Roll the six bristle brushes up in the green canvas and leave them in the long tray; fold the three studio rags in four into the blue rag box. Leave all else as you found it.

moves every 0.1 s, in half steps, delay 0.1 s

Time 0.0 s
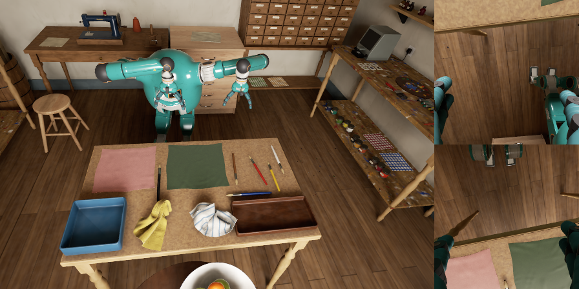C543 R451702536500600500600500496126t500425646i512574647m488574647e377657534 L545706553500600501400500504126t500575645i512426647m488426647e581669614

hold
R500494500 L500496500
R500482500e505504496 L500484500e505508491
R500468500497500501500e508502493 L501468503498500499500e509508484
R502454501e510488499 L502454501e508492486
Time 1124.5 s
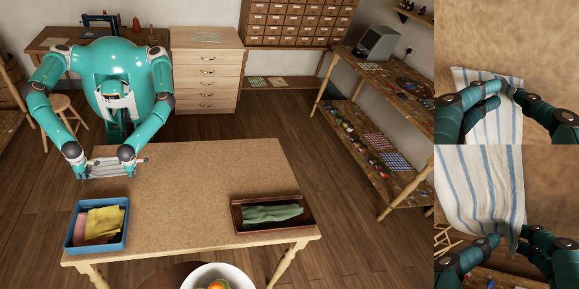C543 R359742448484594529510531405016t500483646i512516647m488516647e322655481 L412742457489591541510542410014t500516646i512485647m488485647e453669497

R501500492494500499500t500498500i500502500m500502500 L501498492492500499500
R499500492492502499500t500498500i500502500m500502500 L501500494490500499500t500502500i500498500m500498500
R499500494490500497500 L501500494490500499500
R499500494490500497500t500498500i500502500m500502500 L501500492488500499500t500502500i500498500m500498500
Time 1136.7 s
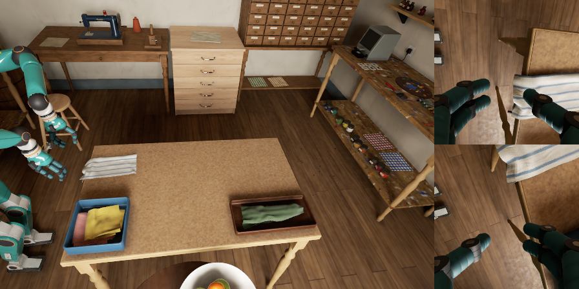C543 R344722427520598503597480488040t500471646i512528647m488527647e305624367 L335722478521598499597479514040t500529646i512472646m488473647e285645540

R498502502504518499500 L502504500500500498500t500501500
R498502502504520501500t500499500i500501500m500501500 L502504500m500499500
R498502502506522501500 L500502500498502498500m500499500
R498504502506524499500t500499500m500501500 L500504500m500499500
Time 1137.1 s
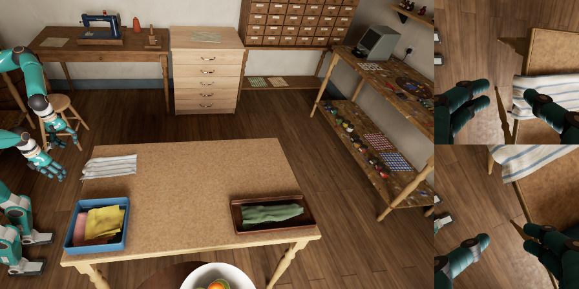C543 R344722427521598503595480475041t500471646i512528647m488528647e305623367 L336722478522597499597478514041t500530646i512471646m488472646e285645540

R498504502506526499500 L502504500
R500504502508528499500t500499500i500501500m500501500 L502504498500500498500t500501499i500499500m500499500
R500504502508528499500 L502504498
R498504502508528499500t500499500m500501500 L502504500498500498500t500501500m500499500
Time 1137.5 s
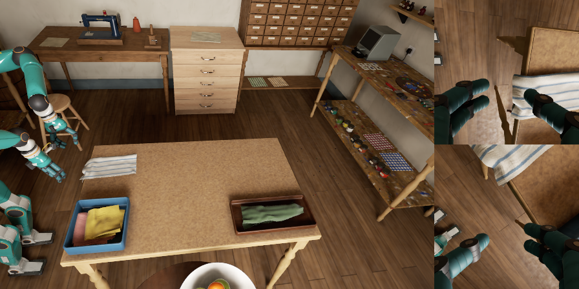C543 R343723427522597505587482454043t500470646i512529647m488529647e305624367 L336723478524597499596477513043t500530645i512471646m488471646e285646541

R498502502508530499500 L502504500498500498500i500499500
R498502502508532499500t500499500i500501500m500501500 L502504500t500501500m500499500
R497504504510532500500e499494506 L502506500500502498500t500501500
R499504504510532502500t500499500m500501500 L502506500499502496500i500499500m500499500
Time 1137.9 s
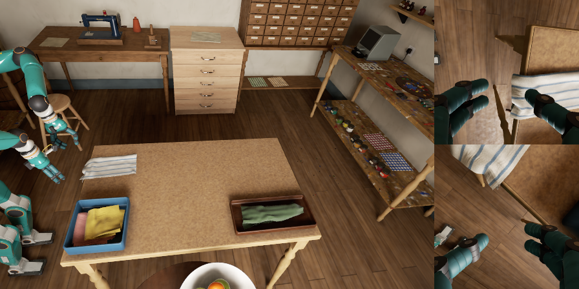C543 R343723428524597506574485434044t500469646i512530647m488530647e305623368 L336724478525597498596476513044t500531645i512470646m488470646e285647541

R500504502510534502500 L502504500
R498504502510534500500i500501500m500501500 L502504500t500501500i500499500m500499500
R498504502510534500500 L502506500500500498500
R497504504510532500500t500499500m500501500 L502506500i500499500m500499500
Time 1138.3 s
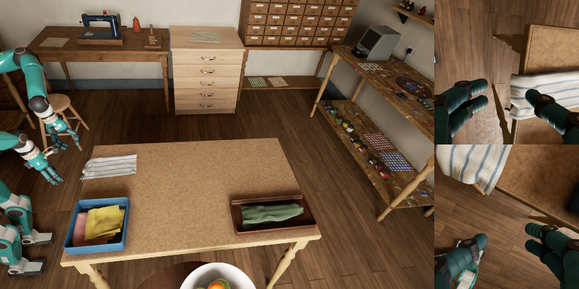C543 R342724429526596507555492417046t500468646i512531647m488531647e305623368 L337725478527596497596474513046t500532645i512469646m488469646e284648542

R497506504510532502500 L502504500499502496500
R498506502510534502500i500501500m500501500 L502504498t500501500i500499500m500499500
R500504502510534500500t500499500 L500506500
R499504504510532500500i500502500m500501500 L502506500500500498500t500501500i500499500m500499500
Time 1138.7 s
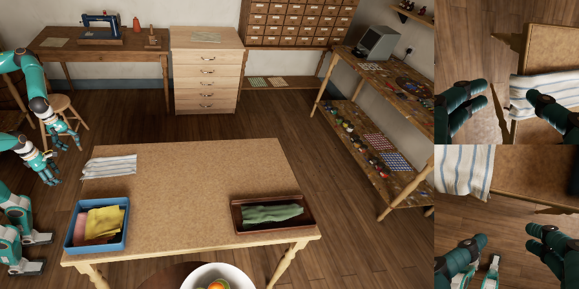C543 R342725429527596508533499405047t500467646i512531647m488531647e306624368 L337726478529596496595472512047t500533645i512469646m488469646e284648542

R499504504512530500500 L502506500501500496500
R499504504512530500500t500499500m500501500e500500502 L502504498t500501500i500499500m500499500
R500504502510530502500 L500504498498502498500m500499500
R497504504510528502500 L502506500498502498500
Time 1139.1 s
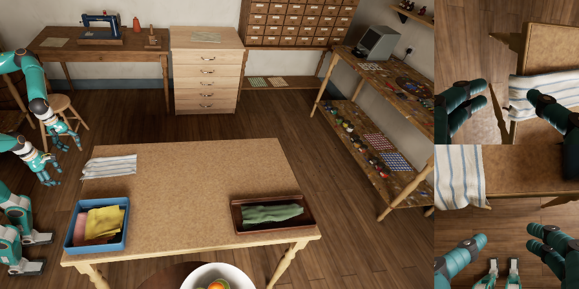C543 R342726430529595510513506401049t500467646i512533647m488532647e306624368 L338727478530595496595470512048t500533645i512468646m488468646e284649542

R500504502506518501500
hold
R500500500
hold
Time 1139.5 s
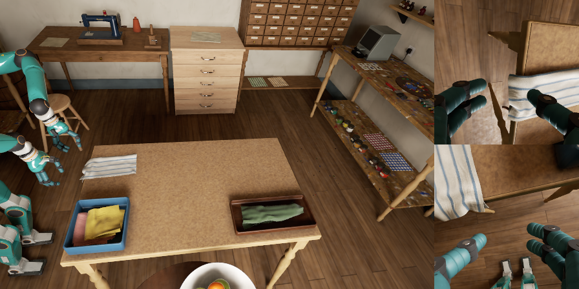C543 R342727430530595510499511401049t500466646i512533647m488532647e306625368 L338728478531595495595470511049t500534645i512468646m488468646e284649542

R498500502500502500500t500499500m500501500 Lt500501500i500499500m500499500
R500502502504512501500 L500502500500500498500
R499504504508522499500i500501500 L500504500501500496500
R501506504512528500500t500499500m500501500 L500506500i500499500m500499500
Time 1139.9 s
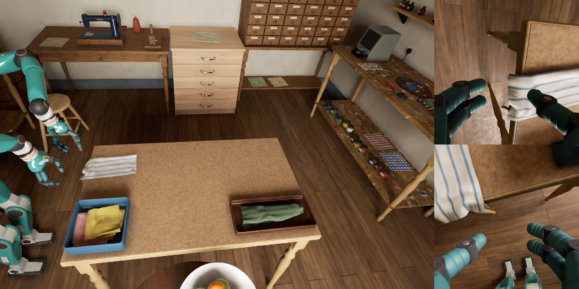C543 R342727431531595510491514401050t500466646i512533647m488533647e306625368 L338728478532594495594468511051t500534645i512467646m488467646e284650543

R501506504512530500500t500499500i500502500m500501500 L502506498498500498500t500501500i500499500m500499500
R501508504512532500500 L502506498499500496500
R501508506512532502500t500499500m500502500 L502506498t500501500i500499500m500499500
R501508506514532502500 L500508498501502496500i500499500
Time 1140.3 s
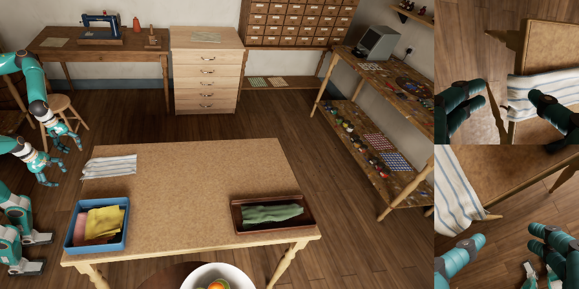C543 R342729432533594512471522407052t500465646i512534647m488534647e307627368 L338730478534594495593466512052t500535645i512466646m488466646e284650543

R501508506514532500500t500499500e504508501 L500508498499502496500t500501500i500498500m500498500
R501508506514534500500t500499500 L500508498499500496500
R501508506514534500500t500498500i500501500 L502506498501500496500t500502500
R503506507514532500500 L502506498501500496500t500501500
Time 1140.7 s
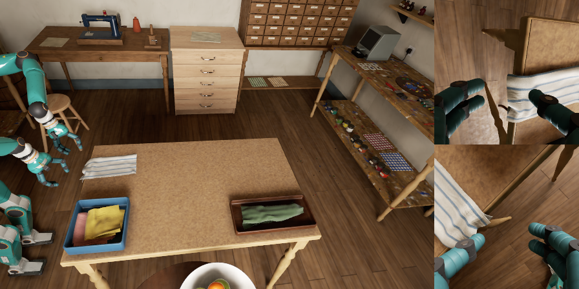C543 R342730434536592513447532422054t500464646i512535647m488535647e308630367 L339731477537593494592463511054t500536645i512465646m488465646e284652543

R501508506514532502500i500502500m500501500 L502508498499500496500t500501500i500499500
R501508506514530502500 L502508498499502496500
R503510507514530500500t500499500m500502500 L500506498501502496500t500501500i500499500m500499500
R503508507514530500500 L500506498501500496500
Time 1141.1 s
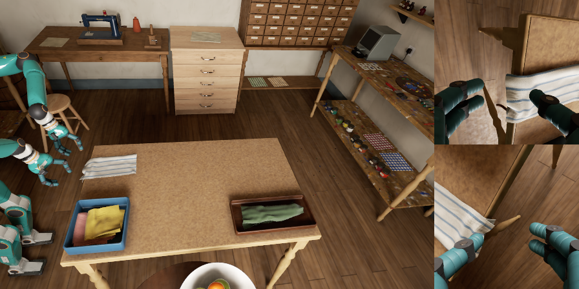C543 R343732435538591515430539440056t500463646i512536647m488536647e309634366 L339733477540591494591461510056t500537645i512464646m488465646e284653543

R501508506514528502500t500499500i500501500e502514500 L500508498501500496500t500502500i500499500m500498500
R501508506514528502500 L502508498501500496500
R501508506514526502500t500499500i500501500m500501500 L500506498499500496500i500498500
R501510504512524502500i500501500 L500508500
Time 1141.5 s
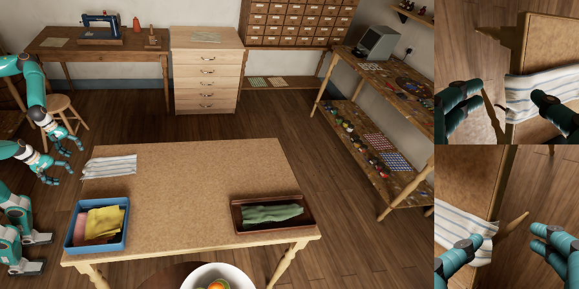C543 R343734436540590516420543458057t500462646i512537647m488537647e309637366 L339734476543590494590458510058t500538645i512464646m488463646e284654543

R503506505512524500500t500499500i500502500m500501500 L502506500501500496500m500499500
R503506507510522500500t500499500m500501500 L502504498501500496500
R501506506510520502500t500499500m500502500 L500504498t500501500i500499500m500499500
R501504504510518502500t500499500 L500504498500500498500
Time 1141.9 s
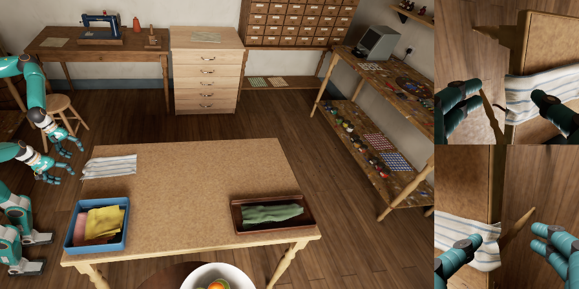C543 R344735438542589516414545478060t500461646i512538647m488538647e310642365 L340735476545589493589456510059t500539645i512462646m488462646e284656543

R502504502508514501500t500498500i500501500 Lt500502500i500499500m500498500
R502504502506512501500t500499500 L500504500500500498500
R502504502506510501500t500499500
R500502502504506501500 L500502500
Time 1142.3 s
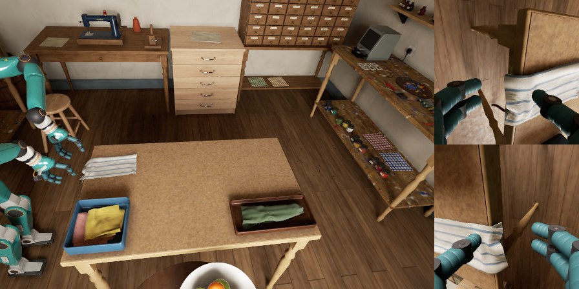C543 R344736438543589517412545489062t500460646i512539647m488539647e310644365 L340736476546589494589455510062t500540645i512462646m488461646e284657543

R500500500
hold
hold
R503506505501500496500t500498500i500503500m500503500 L504506499499502496500t500502500i500497500m500498500
R505510507501500494500t500496500i500504500m500504500 L507512495499502494500t500504500i500495500m500496500
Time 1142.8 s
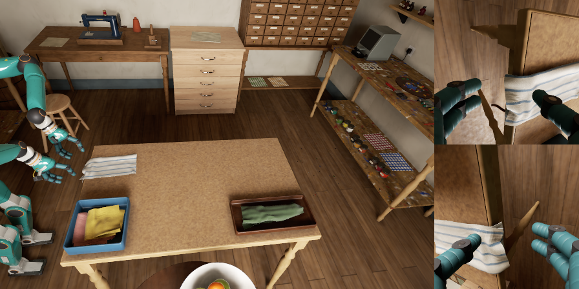C543 R344736438543588517411545490062t500460646i512539647m488539647e310645364 L340736476546589494589455510062t500540645i512462646m488461646e284657543

R506514511501498492500t500496500i500504500m500504500e504512511 L507516491499500492500
R510516514504498490500t500496500i500503500m500503500e504514513 L512516490500500490500t500503500i500496500m500496500
R510520514504500490500t500496500i500504500m500504500 L512520490500502490500t500503500i500496500m500496500
R510520514504500490500t500496500i500504500m500504500 L512522490500502490500t500504500e506518489
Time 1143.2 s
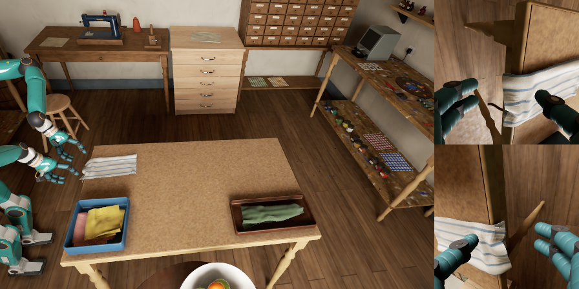C543 R346739440548586519414550490069t500456646i512542647m488542647e311647367 L342739474551586493586450510070t500544645i512457646m488457646e284660542

R510520516504498488500t500496500i500504500m500504500 L512522490500500488500t500504500i500496500m500496500
R511520518502498488500t500496500i500504500m500504500 L514522488502500488500t500504500
R512520516502500488500i500504500m500504500 L514522490502500488500t500504500i500496500m500496500
R514520514504500490500t500496500i500504500m500504500 L514520490500500488500
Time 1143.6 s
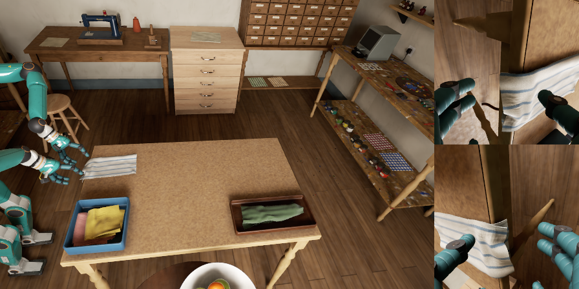C543 R349744444555581521419558490079t500451646i512547647m488547647e312655370 L345744471559581492581442509078t500548645i512453646m488453646e285667539

R514518512504500490500i500504500m500504500 L515518492500500490500t500504500i500495500m500496500
R512514512502500490500t500497500m500504500 L515516492499502492500t500502500i500497500
R513512510501500494500t500496500i500504500m500504500 L513514496501500494500t500504500i500495500m500495500
R515510506501500496500t500497500 L514510500501500494500
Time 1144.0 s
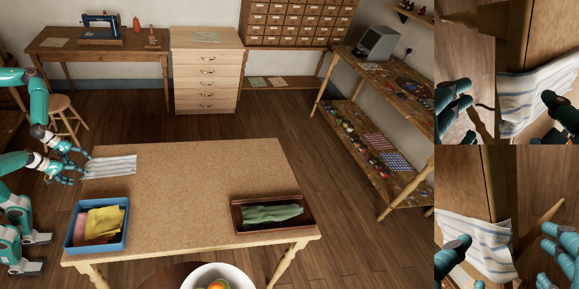C543 R351747447561576522423564491087t500448646i512551647m488552647e312660372 L348748469564576492577436508086t500552645i512449646m488449646e285672537

R516506504501498496500 L516506500
R516504502e499502506 L516506500500500498500t500502500
R520504501500500498500e499500508 L518504503500500498500
R522504503e501502508 L522504503
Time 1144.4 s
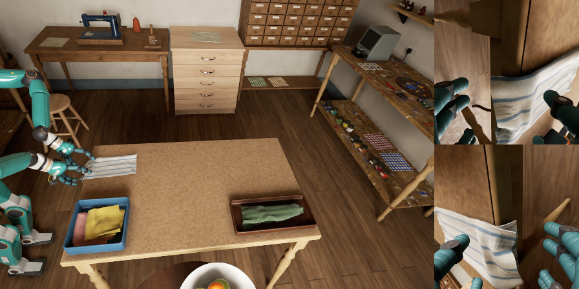C543 R355748448562575523425565491091t500445646i512553647m488553647e312661373 L351749469566575492575435508092t500555645i512446646m488446646e286673536

R522506503e501504506 L522506503500500498500
R522504501500500498500e501504506 L522504503t500501500i500499500m500499500
R524500504 L524500504500500498500
R522502503 L522502501500500498500m500498500
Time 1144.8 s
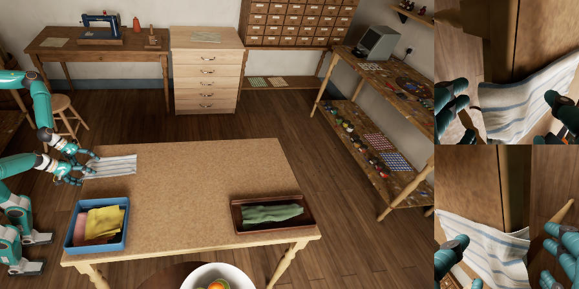C543 R359749448563574523425566491091t500445646i512554647m488553647e312662374 L356750470567574492574433508093t500555645i512446646m488446646e286673534

R520502503 L520502503t500501500i500499500
R518502501t500499500i500501500m500501500 L520502503m500499500
R516502500500500498500 L518502503498500498500
R514502502 L514502502t500501500i500499500m500499500e503498494
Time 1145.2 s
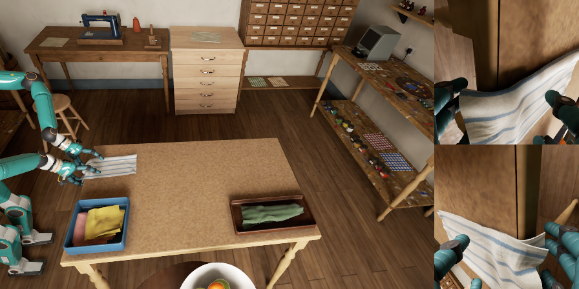C543 R364750449563574523426566491091t500445646i512554647m488554647e312662376 L361750471568573492574433508095t500556645i512445646m488445646e287674533

R510500502 L508502501
R506500501500500498500t500501500m500501500 L506498501t500499500i500501500m500501500
R502500500t500505500i500498500m500498500 L502500500500500498500
R500500500500500498500t500501500i500499500m500499500 L500498500
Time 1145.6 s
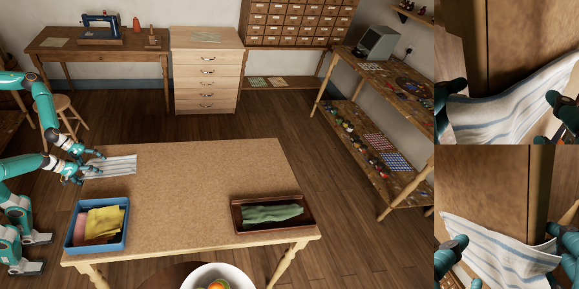C543 R366750449564573523426567491093t500445646i512554647m488554647e312663376 L363751471568573492573432508096t500557645i512445646m488444646e287674532

Rt500503500i500498500m500498500 Lt500499500
Rt500506500i500495500m500495500
Rt500509500i500494500m500494500
Rt500497500i500501500m500501500
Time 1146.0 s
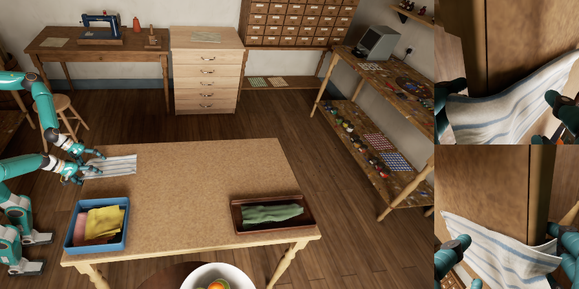C543 R366750449565573523427568491087t500449646i512552647m488552647e312663376 L363750471569572492572431508094t500556645i512445646m488445646e287674532

R498498502t500495500i500501500m500501500 Li500501500m500501500
R498498502500500498500i500502500 L498498500t500496501i500504501m500504501
R496498499t500500499i500499500m500498500 L496496499t500497500i500504500m500504500
R494498499500500498500t500504500i500498500 L496496499t500496500
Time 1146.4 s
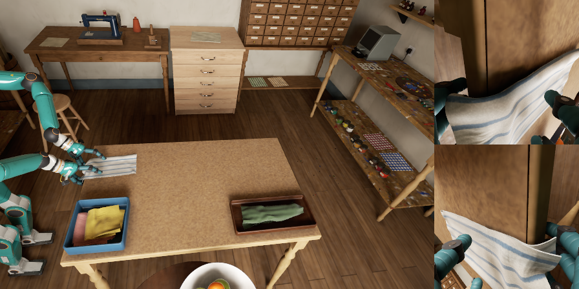C543 R366750449565572523427568491087t500447646i512551647m488552647e312664376 L363750471569572492572431508092t500555645i512446646m488446646e287674532

R494496499t500509500i500494500m500494500 L496496499t500490500i500508500m500508500
R494496499t500515500i500489500m500489500 L494496497t500498500i500502500m500503500
R494494499t500515499i500489500m500488500 L494496497i500503500m500503500
R494492499t500516498i500487499m500486499 L494494499500500498500t500494500i500507500m500508500
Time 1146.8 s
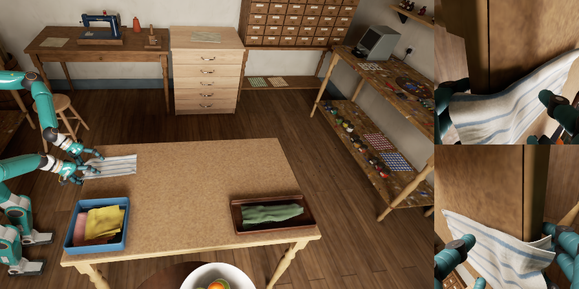C543 R364749449566572523428569491072t500458646i512546647m488548647e312664375 L362750471569572492572431508079t500548646i512452647m488451647e287673533

R494490499t500508499i500490499m500489499 L492494499t500489500i500511500m500512500
R492488499t500490501i500499499m500497499 L490494498t500481498i500516499m500518499
R492486499t500488501i500497499m500495499e500484500 L490490498i500515498m500517498
R490488498i500496499m500494499 L490488498500500502500t500506500i500500499m500502499
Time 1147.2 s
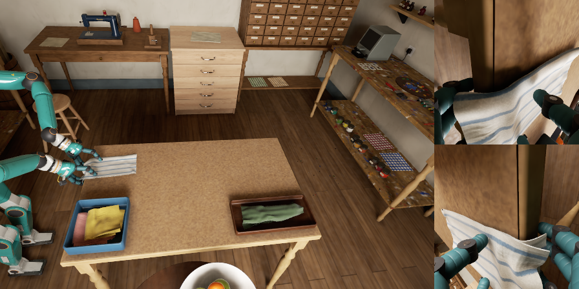C543 R364749449566571523428569492062t500467645i512545647m488546647e312664375 L361750471570571492572431508066t500539646i512457647m488455647e287674534

R490494498t500502500i500499500m500499500 L490486498t500509501i500501499m500504499
R490502496t500510499i500496500m500498500 L490488498
R490504496 L490496498t500498500i500501500m500501500
R490508496499500504500t500508499i500496500m500497500 L492504501t500491499i500503500m500502500
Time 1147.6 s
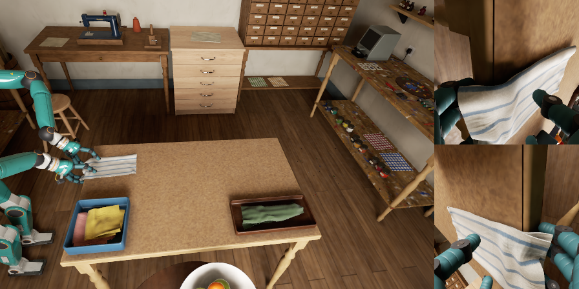C543 R362746449567571523429570492067t500461645i512546647m488544647e312661374 L359747470570571492571430508068t500541645i512455646m488457646e286672534

R494502499t500507499i500494500m500495500 L494500501t500490499i500503500
R496496501t500496501m500495500 L494496499t500491499i500505500m500504500
R496496499t500497501i500495500m500495500 L492496499t500501501i500505500m500505500
R496498499i500495500m500495500 L494498499t500504501i500505500m500505500
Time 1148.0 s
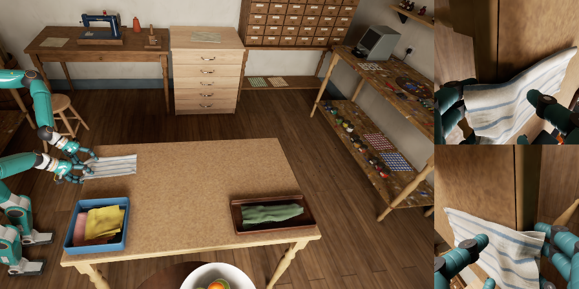C543 R361747449565572523428568492054t500469644i512541647m488540646e312661374 L358747470569572492572431508056t500532645i512458646m488459646e286672535

R496498499t500501500i500495500m500495500 L496498499t500502501i500505500m500505500
R496496499i500495500m500495500 L496496499500500502500i500505500m500505500
R496496499500500502500t500503500i500495500m500495500 L494494499t500497500i500505500m500505500
R496496499t500503500i500495500m500495500 L494494499i500505500m500505500
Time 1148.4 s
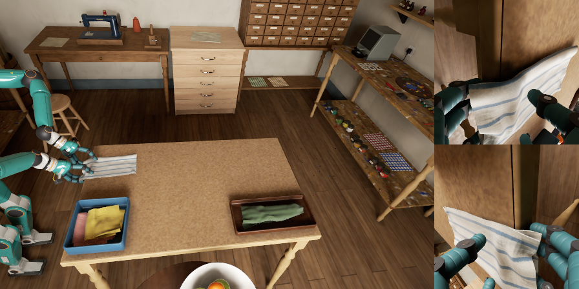C543 R360746448565572523427568492051t500467645i512535647m488534647e312661374 L356746470568572492573432508052t500534646i512465646m488465647e286672535

R496496499500500502500t500504500i500495500m500495500 L496496499500500502500t500496500i500505500m500505500
R496496497i500495500m500495500 L496496499i500505500m500504500
R496496499500500502500t500505499i500496499m500496499 L496496499500500502500t500494499m500504500
R496496499t500503500i500497500m500497500 L496496499t500488497i500509498m500509498
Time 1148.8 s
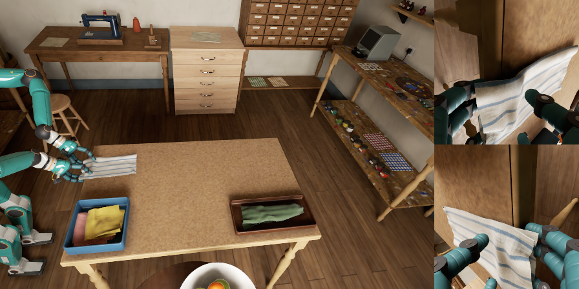C543 R359746448564573523426567492043t500470645i512530647m488530647e312660373 L355746470568573492574433508044t500531646i512469647m488470647e286671536

R498496500500500502500t500504500i500497500m500497500 L496496499500500502500t500496500i500505500m500505500
R498498500t500509498i500492499m500492499 Lt500501500i500501500m500501500
R498498500t500501500i500499500m500499500 L498498500t500498500i500502500m500502500
Rt500508498i500493499m500494499 Lt500501501i500501501m500500501
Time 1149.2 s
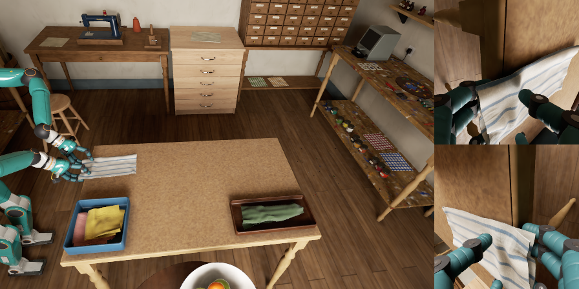C543 R358745448563574523426566491034t500475645i512526646m488525646e312659373 L354745470567574492574434508032t500524645i512475646m488476646e286670536

Rt500497502i500500501m500501501 Lt500497500i500503500m500503500
Lt500493499i500505499m500506499
Lt500501500i500501500m500499500
Rt500498500i500501500 Li500499500m500498500
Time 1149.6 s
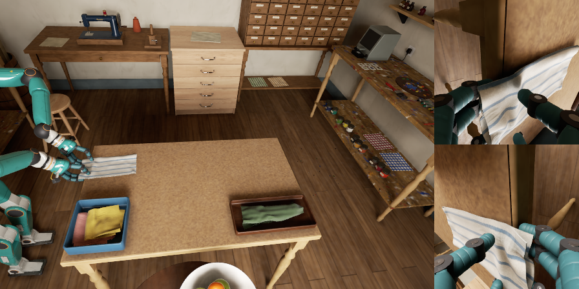C543 R358745448563574523426566492031t500476646i512523647m488524647e312659373 L354745470567574492574434508024t500520644i512478646m488479646e286670536

Rt500502500i500498500m500498500 Lt500503501i500500501m500499501
R498498502t500504499i500497499m500497499 L498500500500500502500t500497500i500501500m500502500
R496498501500500502500t500502500i500498500m500498500 L496500499t500500501i500501500m500501500
R496498501t500503499i500497499m500497499 L494498499t500498500i500502500m500502500
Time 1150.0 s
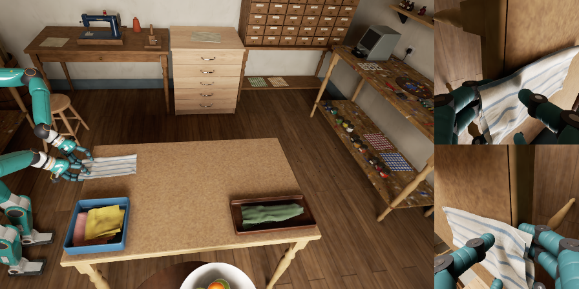C543 R358745448563574523425566491027t500478645i512522646m488522646e312659373 L354745470566574492575434509027t500522645i512478646m488478647e286670536

R496500501t500508497i500494498m500493498 L494500499500500502500t500492497i500507498m500507498e502492498
R494500501500500502500t500504500i500496500m500495500 L494500499t500495500i500504500m500505500
R494498501t500503501i500497501 L496500499i500504500m500504500
R494498501t500501501i500498501m500498501 L494500499500500502500t500499502i500502501m500503501
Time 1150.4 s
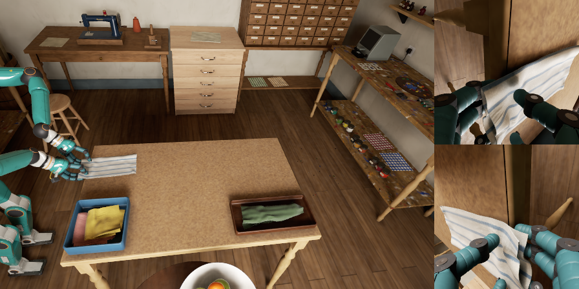C543 R357745448562575523424565491018t500483645i512517646m488517646e312658373 L353745470566575492576435509017t500517645i512482646m488483646e286669536

R494500501500500502500t500503501i500496501m500496501 L494500499t500497501i500503501m500504501
R496500501t500504500i500496500m500496500 Li500504500m500504500
R498498502500500502500t500505499i500496499m500497499 L498500500500500502500t500496498i500502499
R500498500500500502500t500501500i500498500m500498500 Lt500490496i500507497m500507497
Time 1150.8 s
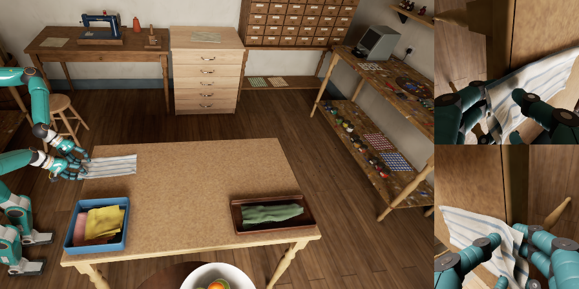C543 R356745449561576523424564491011t500486645i512514647m488514647e312658373 L352745470565576492576436509012t500515646i512485647m488486647e286669536

R500498500500500502500t500503499i500497499m500497499 L500498500500500502500t500497500i500504500m500504500
R500500500500500502500t500500501i500499501m500500501 L500498500499500504500
R500500500500500502500t500502500i500498500m500499500 Lt500500502m500502501
R500500500499500504500t500507497i500494498m500494498 L498498500t500497501i500503501m500504501
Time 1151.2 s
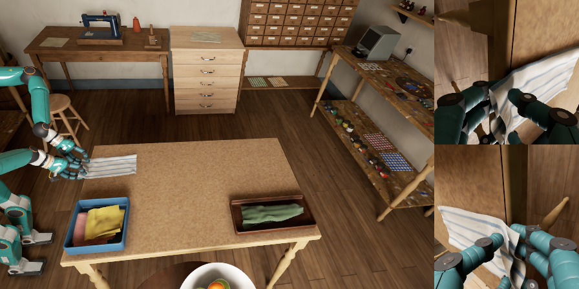C543 R356744449560577523423563491007t500488645i512512646m488512646e312658373 L352745469563577491578438509004t500510645i512489646m488490646e286668536

Rt500504500i500495500m500495500 L498500500500500502500t500496500i500504500m500505500
R500498500t500503501e501492504 Lt500495500i500505500m500505500
Rt500501502i500497501m500498501 Lt500495500i500505500m500506500
Rt500503500i500495500m500496500 Lt500494500i500505500m500506500
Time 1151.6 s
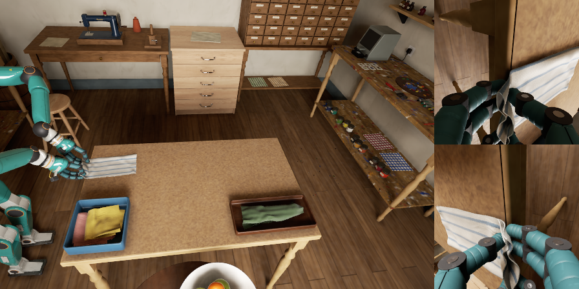C543 R356744449559578522422562491000t500492645i512508647m488508646e312657373 L351745469562578491578438509000t500508646i512492647m488493647e286668536

Rt500505500i500495500m500495500 L500498500t500498499i500506499
Ri500494500m500495500 Lt500495498i500504499m500506498
Rt500501499i500494499m500494499 Lt500486493i500510495m500513494
Rt500507497i500494497m500494497 Lt500478489i500515492m500518491
Rt500516493i500487494m500488495 Lt500474485i500519490m500521488
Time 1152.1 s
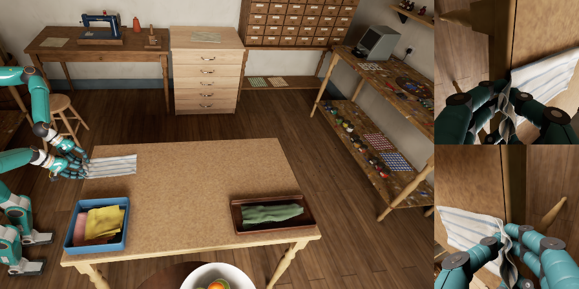C543 R355744449559578522422562491000t500491647i512505648m488506648e312656374 L351745469562578491578438509000t500507647i512494647m488495648e286668536

Rt500523488i500483491m500483492 Lt500475486m500521489
Rt500525487i500481490m500482491 Lm500520489
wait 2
R502490500500500502500 L504492501500500502500
R504482501499500504500 L506482501499500504500
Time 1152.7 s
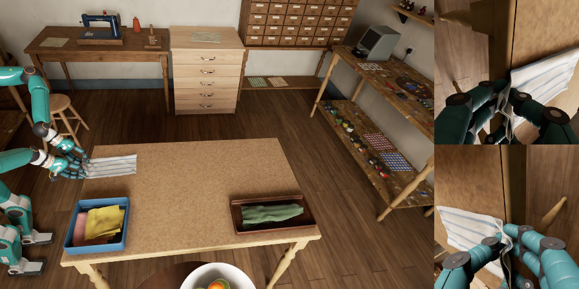C543 R356744449558578522421561491000t500494646i512504647m488505647e312656374 L352744469562578491579439509000t500506646i512494647m488495648e286667536

R508476501499500506500 L510474502499500506500
R510474500499500506500 L510472502499500506500
R510468500499500506500 L512468502499500506500
R510466500499500506500e498466500 L512466504499500506500e505466497
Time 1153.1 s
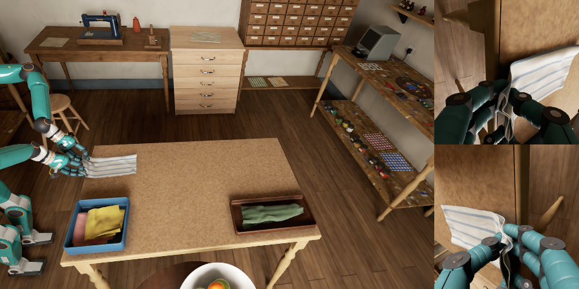C543 R357738449555581522419558491000t500494646i512504647m488505647e312651373 L354738470559581491581442510000t500506646i512494647m488496648e287663537

R510464502501500506500e498464502 L514464502499500506500
R510464502499500506500 L512464502501500506500
R512464502499500506500 L514462500499502506500
R516458502499500506500 L516456502499502506500
